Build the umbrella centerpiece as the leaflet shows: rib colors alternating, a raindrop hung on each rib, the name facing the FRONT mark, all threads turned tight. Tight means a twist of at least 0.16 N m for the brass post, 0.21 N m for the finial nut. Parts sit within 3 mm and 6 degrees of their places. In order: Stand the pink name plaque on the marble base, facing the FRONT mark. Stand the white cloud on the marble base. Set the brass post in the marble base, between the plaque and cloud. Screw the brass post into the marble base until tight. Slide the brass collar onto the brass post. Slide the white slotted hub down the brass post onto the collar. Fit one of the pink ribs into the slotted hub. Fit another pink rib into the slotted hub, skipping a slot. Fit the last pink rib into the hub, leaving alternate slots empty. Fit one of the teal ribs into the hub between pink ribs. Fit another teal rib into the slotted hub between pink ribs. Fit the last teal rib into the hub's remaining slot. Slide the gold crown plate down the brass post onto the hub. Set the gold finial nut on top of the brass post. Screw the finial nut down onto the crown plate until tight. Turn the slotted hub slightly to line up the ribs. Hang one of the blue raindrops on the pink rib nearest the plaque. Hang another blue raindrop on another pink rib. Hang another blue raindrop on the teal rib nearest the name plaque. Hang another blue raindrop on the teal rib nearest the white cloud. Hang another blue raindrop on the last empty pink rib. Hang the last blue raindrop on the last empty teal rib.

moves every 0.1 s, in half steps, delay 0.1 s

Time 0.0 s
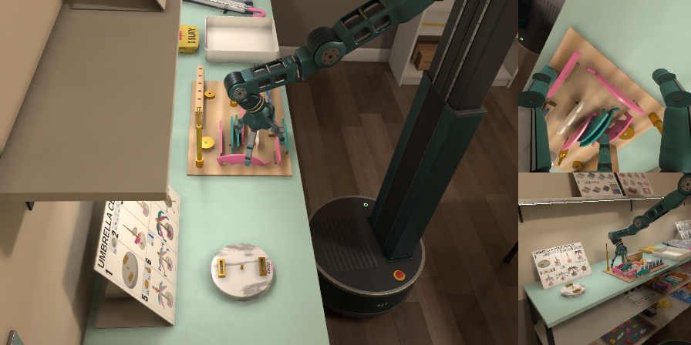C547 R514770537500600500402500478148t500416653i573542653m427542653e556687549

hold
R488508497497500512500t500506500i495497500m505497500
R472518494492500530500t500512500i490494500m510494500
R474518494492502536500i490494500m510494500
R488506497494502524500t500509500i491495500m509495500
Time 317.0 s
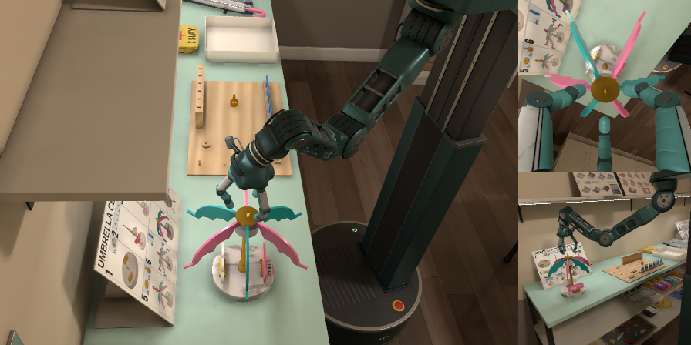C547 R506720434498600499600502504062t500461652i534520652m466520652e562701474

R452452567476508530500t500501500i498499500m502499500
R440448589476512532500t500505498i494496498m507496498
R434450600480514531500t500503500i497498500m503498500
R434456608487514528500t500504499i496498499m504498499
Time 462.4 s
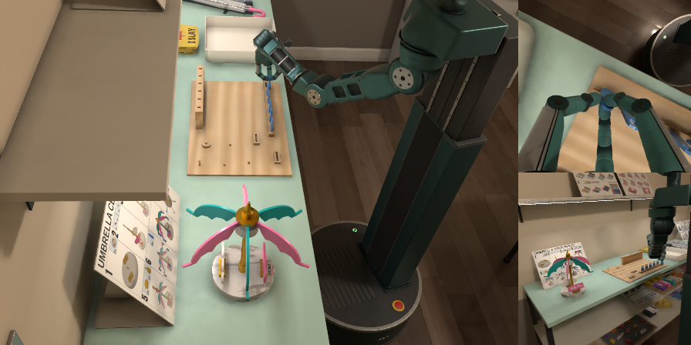C547 R528780642516598516499516401004t500485650i507504651m493504651e566742572

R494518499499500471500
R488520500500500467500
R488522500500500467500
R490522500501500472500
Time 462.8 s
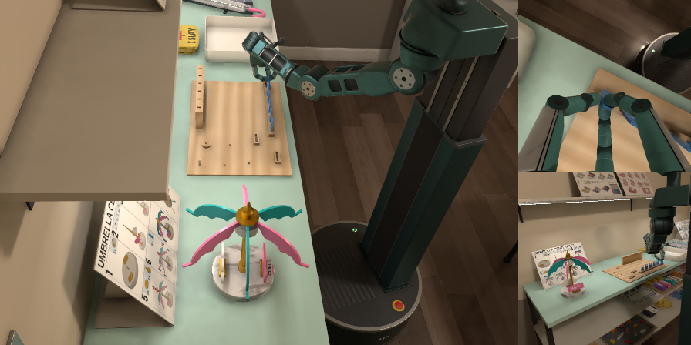C547 R527781643533593516502516401004t500485650i507504650m493504651e559734573

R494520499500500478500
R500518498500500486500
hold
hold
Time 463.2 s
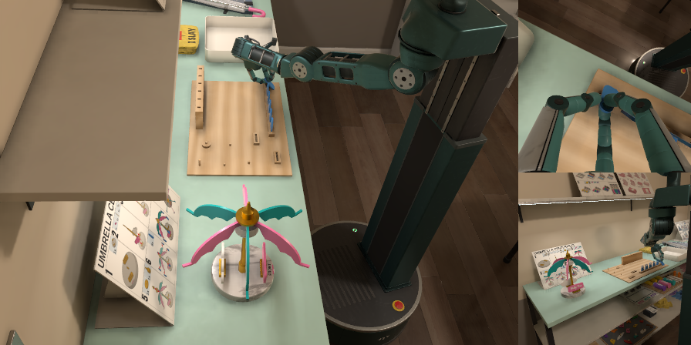C547 R526783642545588516504516401004t500485650i507504651m493504651e551719576

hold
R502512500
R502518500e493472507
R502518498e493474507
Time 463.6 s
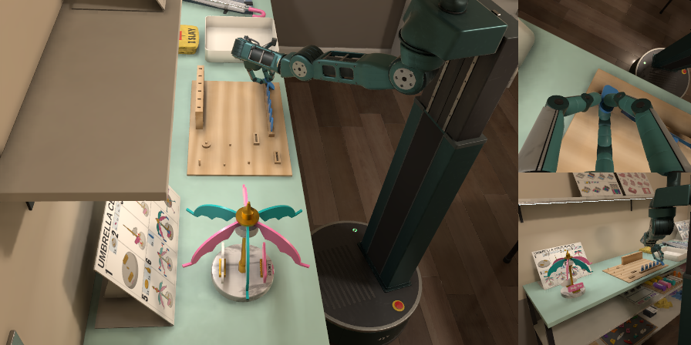C547 R525783642545588517504517401004t500485650i507504651m493504651e551719576

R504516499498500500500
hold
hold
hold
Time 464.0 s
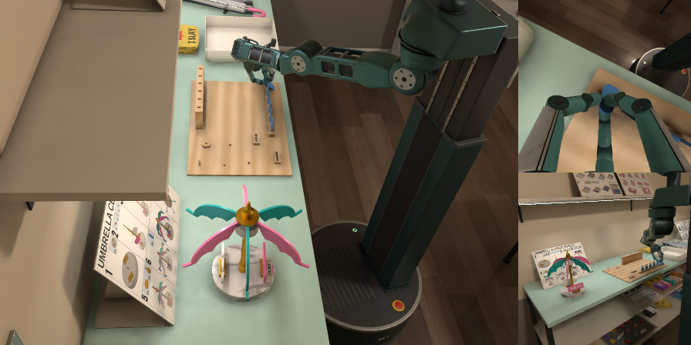C547 R525784642545588517505516401005t500485649i507504651m492505651e549714577

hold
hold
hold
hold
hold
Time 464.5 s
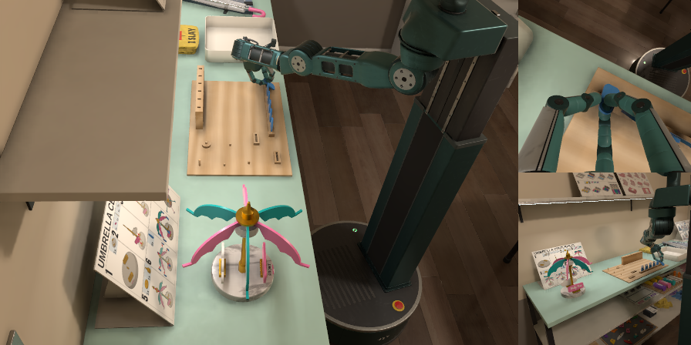C547 R525784642545588517505516401005t500485649i507504651m492505651e549715577

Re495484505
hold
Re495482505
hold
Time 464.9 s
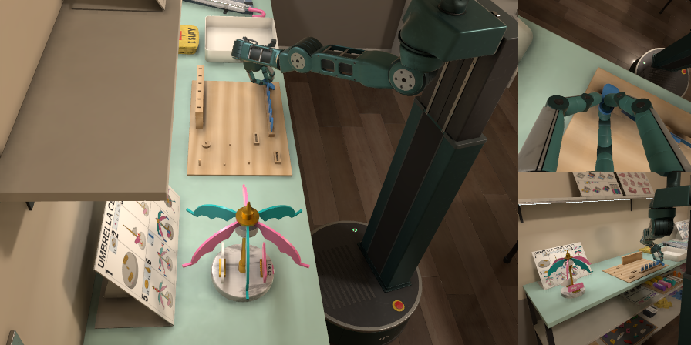C547 R525784642545588517505516401005t500485649i507504651m492505651e549712577

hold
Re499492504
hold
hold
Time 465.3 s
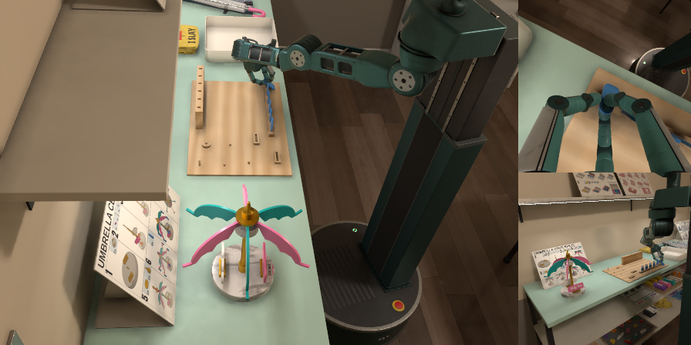C547 R525784642545588516505516401005t500485649i507504651m492505651e548710578

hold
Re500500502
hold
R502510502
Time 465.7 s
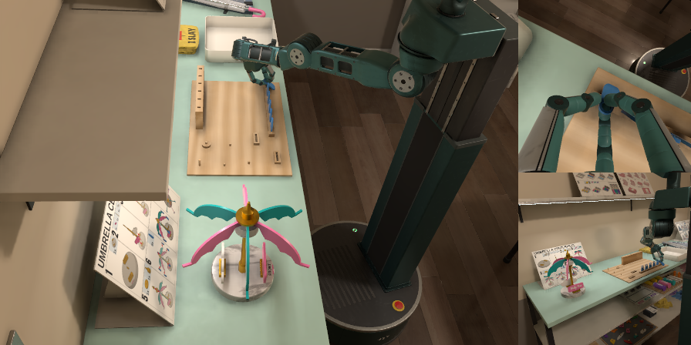C547 R525784642545588516505516401005t500485649i507504651m492505651e548709578

Re502504502
hold
hold
hold
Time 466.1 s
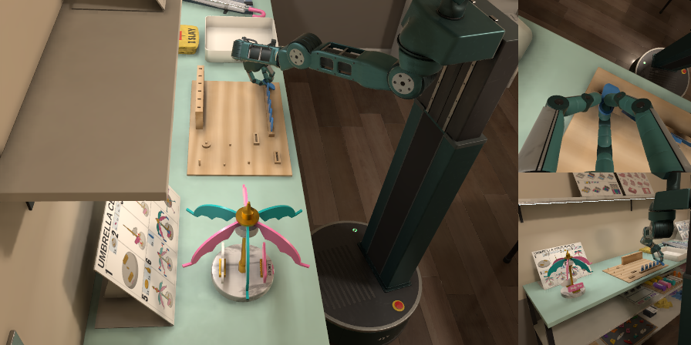C547 R525784642545588516505516401005t500485649i507504651m491505651e547709578

hold
hold
hold
Rt500496501i499499498m502499498
Rt500490503i511506501m491505501
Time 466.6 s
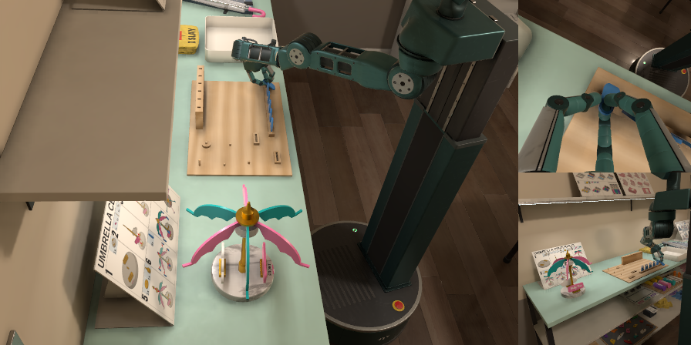C547 R525784642545588516505516401005t500485649i507504651m491505651e547709578

Rt500486503i518510502m484509501
Ri519511502m483510501
Ri512507501
Ri505503500m486508502
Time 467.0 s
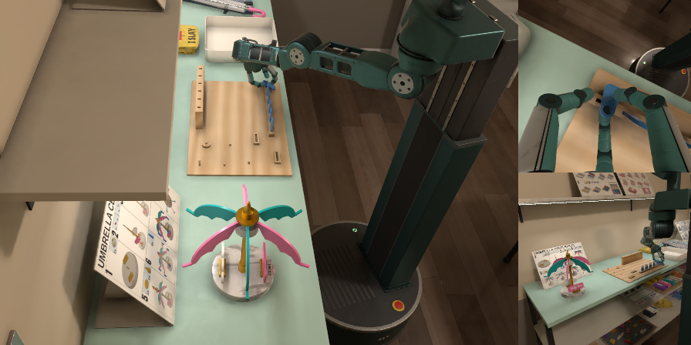C547 R526785643545588516505516401033t500472652i523513652m482510650e548710579

Rm487507503
Rm487507504
Rm488507504
R498502500m487507505
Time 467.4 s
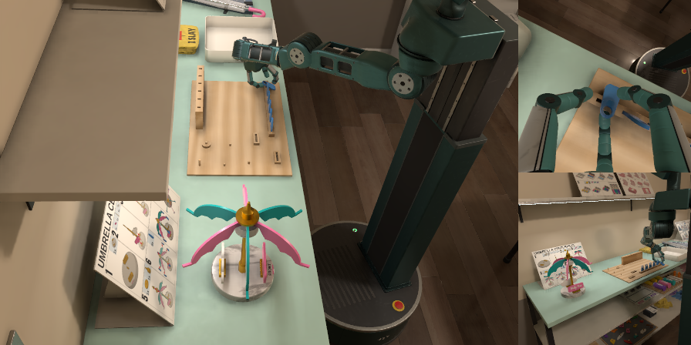C547 R526785643545588516504516401039t500471653i526515652m478513650e548709579

R494496499m487508505
R492486501502500500500m499501501
R494486499m506496499
R498492500m508495498
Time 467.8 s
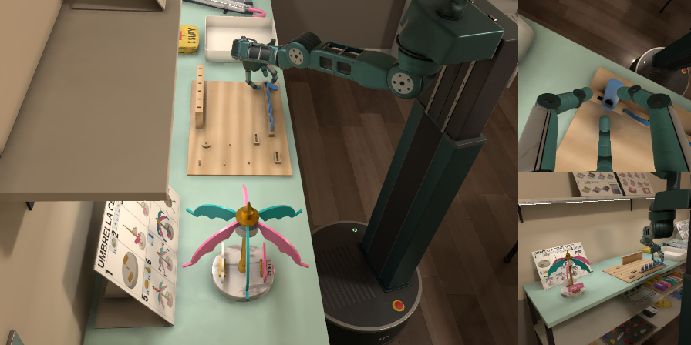C547 R525783643545588516504516401047t500471653i526515652m467519654e547709578

hold
hold
hold
hold
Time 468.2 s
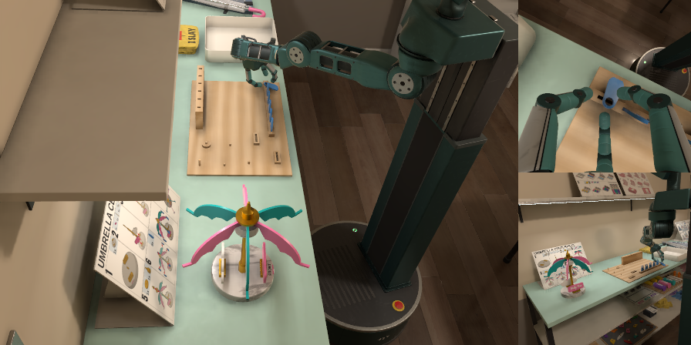C547 R524783643545588517504516401042t500471653i526515652m474515652e547708578

R502500500
hold
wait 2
R500498500
R498492502
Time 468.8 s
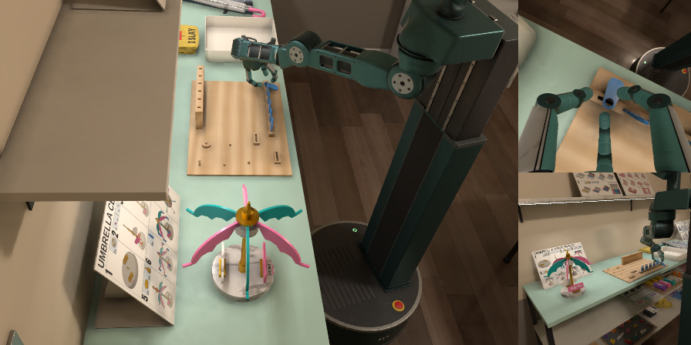C547 R525783643545588517504516401042t500471653i526515652m474515652e547708579

R495484505
R494476509502500498500
R494470509e505540495
R495464507502502498500e510548492
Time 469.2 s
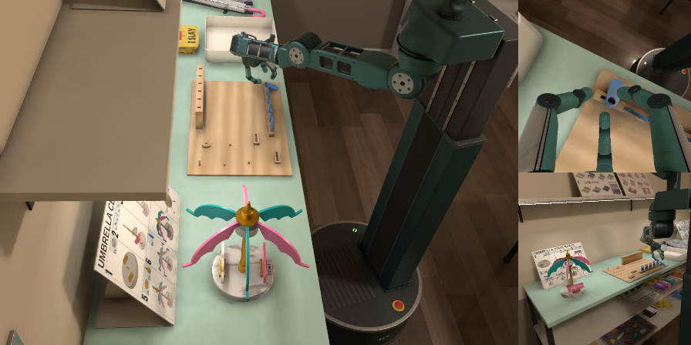C547 R524779644545588517504517402042t500471653i526515652m474515652e547709578

R496460501e510544492
R498460500
R501464496
R503472494498498500500
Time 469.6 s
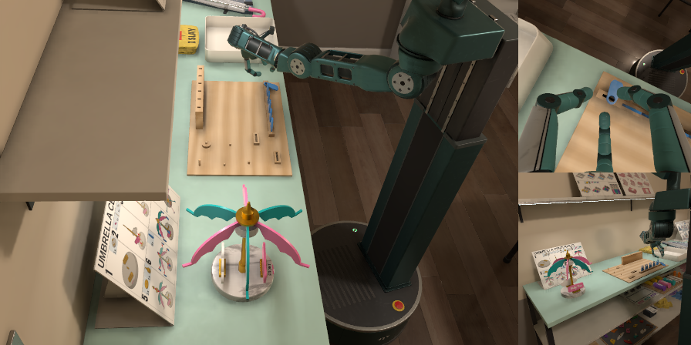C547 R523771645545587518504518402042t500471653i526515652m474515652e549717577

R505480495
hold
R502496498
hold
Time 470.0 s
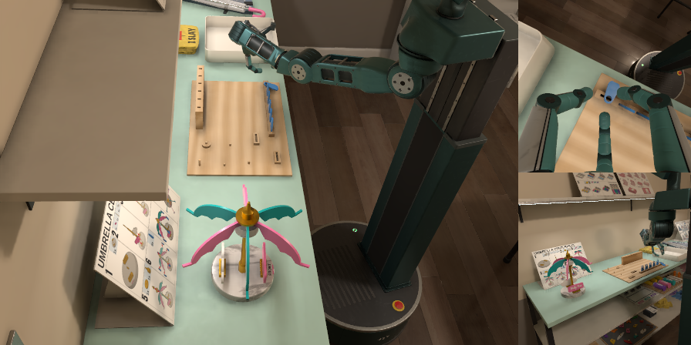C547 R524768644545588517505517402042t500471653i526515652m474515652e550721576

hold
hold
R500512498
R503526496
R503534492
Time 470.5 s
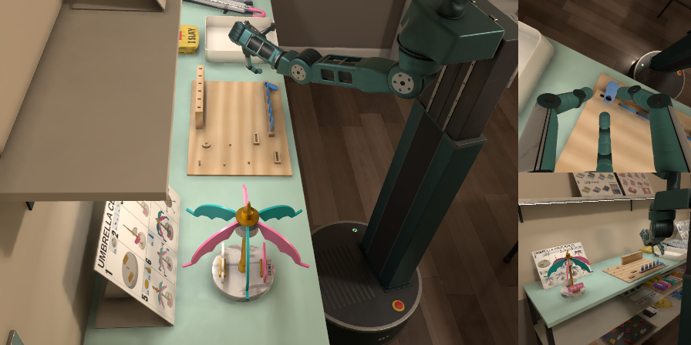C547 R524769644545588517504517402042t500471653i526515652m474515652e550722576

R503530492500500502500
R501520494
hold
hold
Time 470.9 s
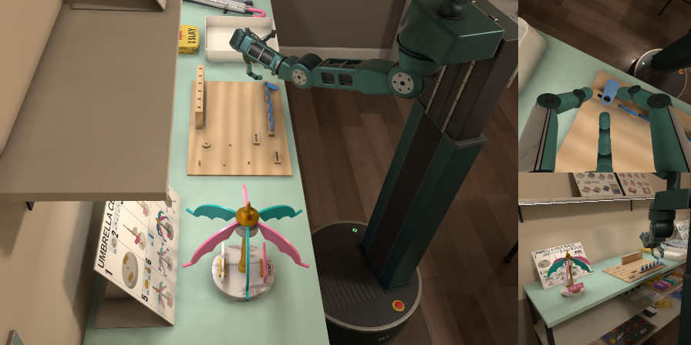C547 R524775642545588517504517402042t500471653i526515652m474515652e551725575

hold
Rt500497501i502501501m498501501
Rt500484504i513508504m487508504
Rt500464504i530517504m470518504
Rt500455500i539523500m459524500
Rt500462496i536521496m464521496
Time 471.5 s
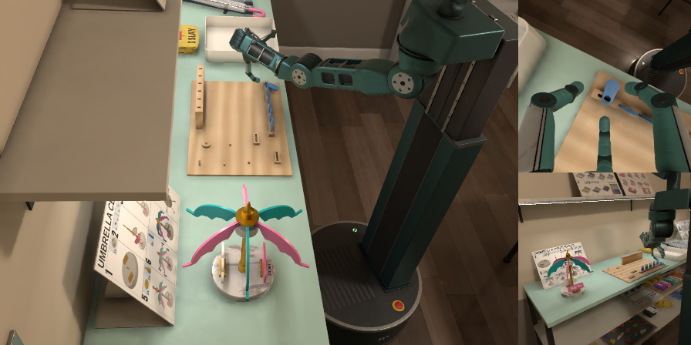C547 R524774642545588517504517402086t500447657i544525657m456525657e551725575

Rt500478496
Rt500488497
Ri503502499
hold
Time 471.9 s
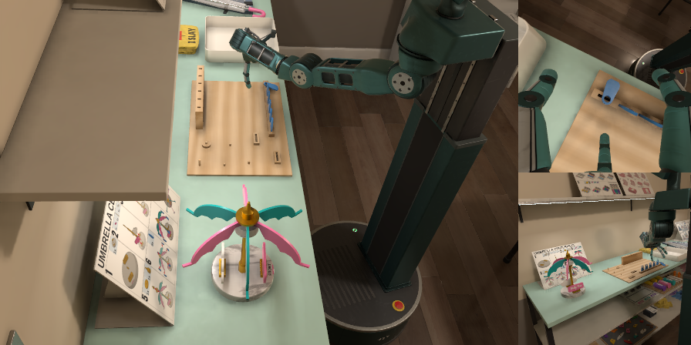C547 R524774642545588517504517402148t500416653i573542652m427542653e551725575

hold
Rt500501500
R498500502503500505500t500510500i495497500m505497500
R495502505508500512500t500513500i490494500m510494500
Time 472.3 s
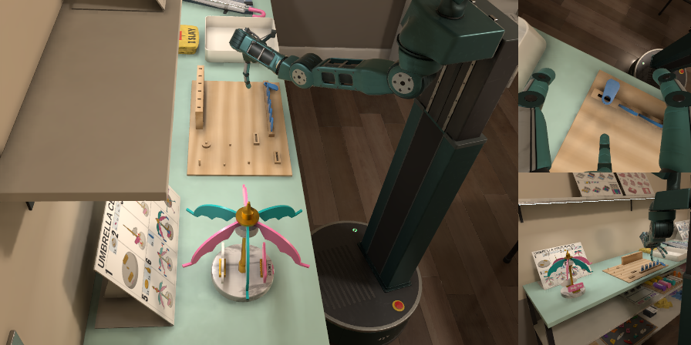C547 R524774642544588517504517402148t500415652i573542652m427542652e551725575

R495498505514502523500t500512500i490494500m510494500
R499490504520504534500t500509500i490494500m510494500
R506486499525506541500t500506500i490494500m510494500
R508480499526510549500t500505500i490494500m510494500
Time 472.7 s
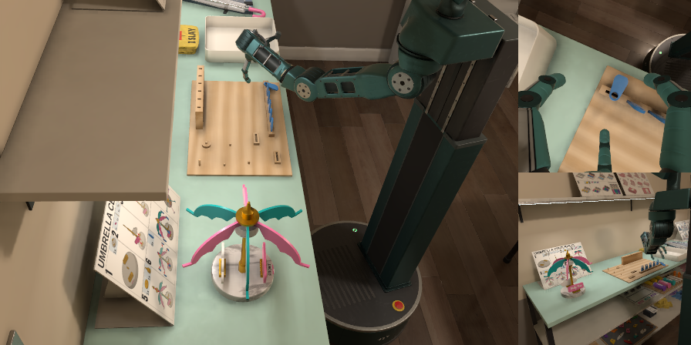C547 R523773644528592527498528404123t500430653i560535653m439535653e556735572

R506470503523518565500t500505500i490494500m510494500
R503460509518526580500t500506500i490494500m510494500
R502456513511530587500t500507500i490494500m510494500
R501454514505530588500t500508500i490494500m510494500
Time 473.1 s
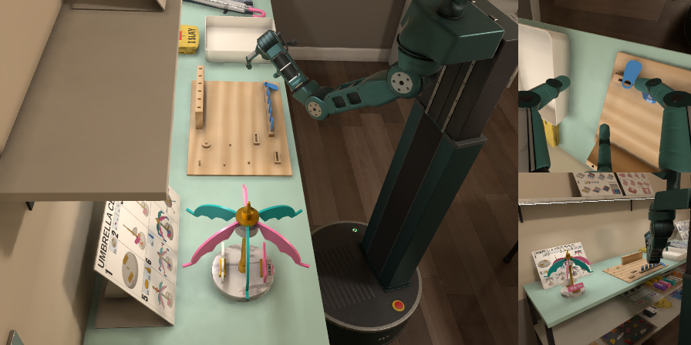C547 R523767645487591540469535412100t500437653i548528653m451528653e567750567

R500456514499532587500t500509500i490494497m510494497
R500460514493532588500t500509500i490494493m510494493
R498462514489532587500t500509500i490494489m510494489
R500464512483532586500t500509500i489494487m511494487
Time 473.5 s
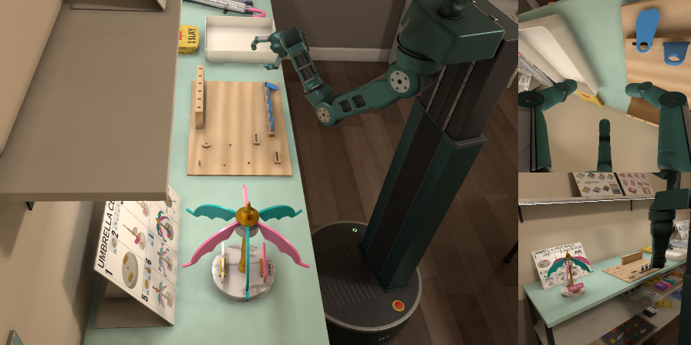C547 R521758648445570546437503422073t500447653i535520648m464521648e576756567

R500466510479534586500t500512494i496498494m504498494
R501472508473534585500t500512490i497498494m503498494
R499476508467534582500t500511486i498499497m502499497
R501480508463534581500t500510492i499499498m501499498
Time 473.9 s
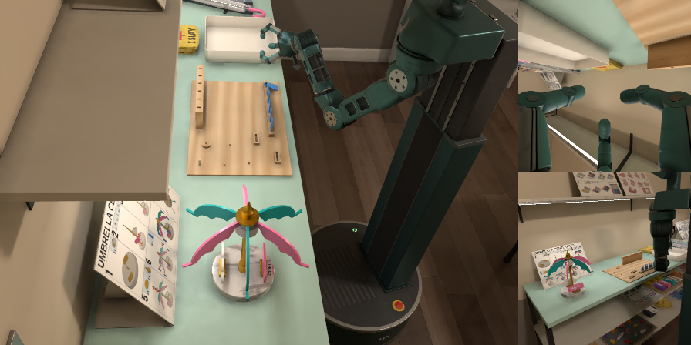C547 R521750650424538554435451442052t500462645i528516638m472516638e583760567

R501484504460534578500t500505501i496498498m504498498
R502490502454534575500t500498502i499500500m501499500
R502490500451532572500t500500496
R504496499447534572500t500502494
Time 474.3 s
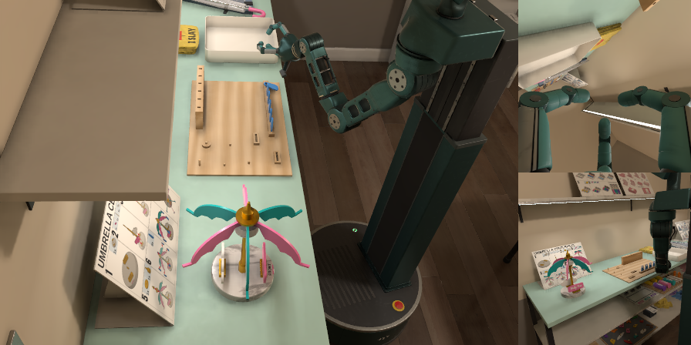C547 R520747651425513565464410477045t500467642i525515636m474515636e587762565

R507502497443534569500t500502498i498499499m502499499
R505508495440534564500t500499500i501500500m499500500
R507512495439534560500t500500499i499499499m501500499
R507516493435534558500t500502498i501501500m499501500
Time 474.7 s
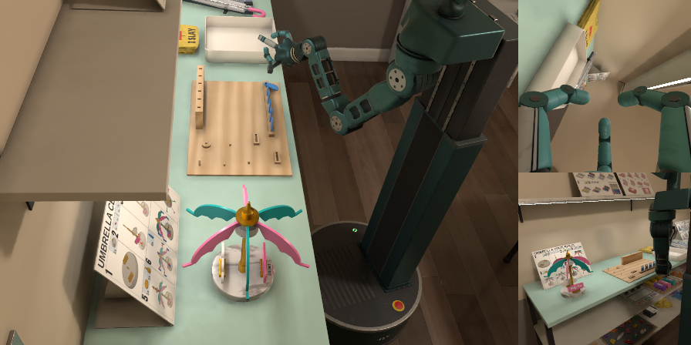C547 R522747651438509578510402520044t500468638i525515636m475515636e589763564

R512522492429532555500
R512526490426532550500
R514530488425534546500
R514534488422534541500
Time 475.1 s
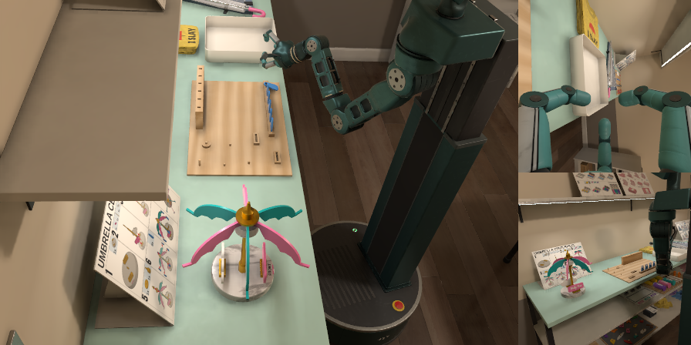C547 R524752649450529582551433554043t500470636i526515636m474515636e590763565

R515540486419532534500
R517542487416530530500
R517546487415530523500
R518546489413530519500
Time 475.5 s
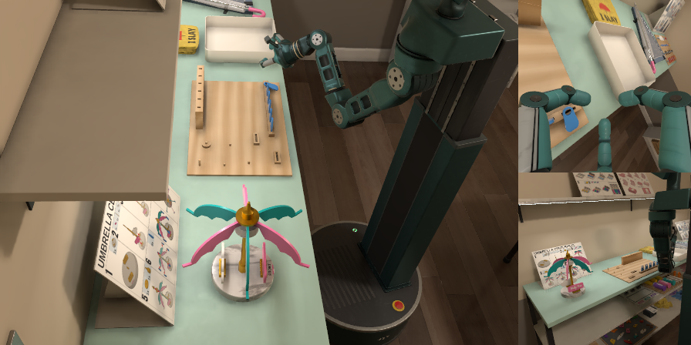C547 R528761646457562566575485564043t500470636i526515636m474515636e590761570

R519550487410528513500
R517550487411526507500
R514546488416524501500
R512540492427520499500
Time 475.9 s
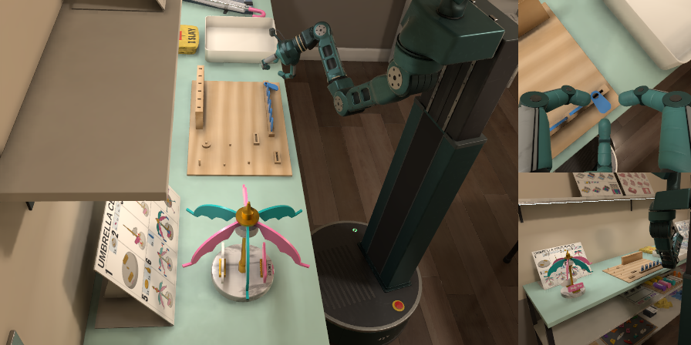C547 R531772642461588526586525544043t500470636i526515636m474515636e592755578

R509530494448512497500
R507518495470506497500
R503508496488502498500
hold
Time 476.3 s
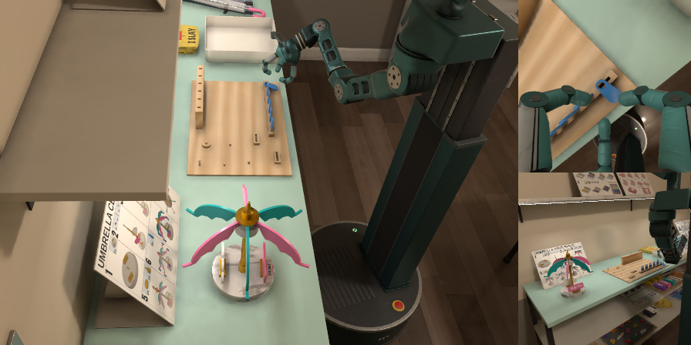C547 R533778640463593498590536526043t500470636i526515636m474515636e592748586

R500500498500500500500
hold
hold
R492522501
R482544501
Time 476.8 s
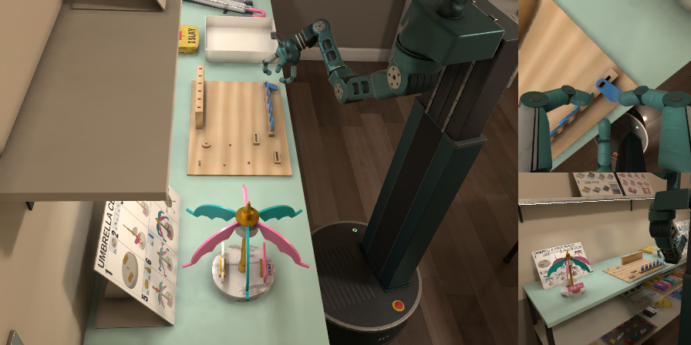C547 R533778640463593498590536526043t500470636i526515636m474515636e592748586

R478556498498500500500
R478552498
R486536500
R492520501
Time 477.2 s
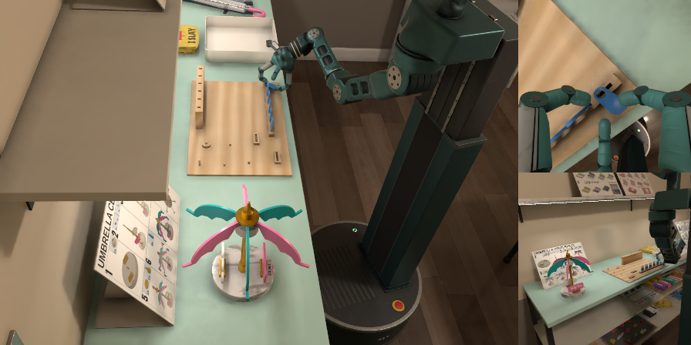C547 R529788640464593497590536526043t500470636i526515636m474515636e590748585

R498506500
hold
hold
R500500500t500505500i496498500m504498500
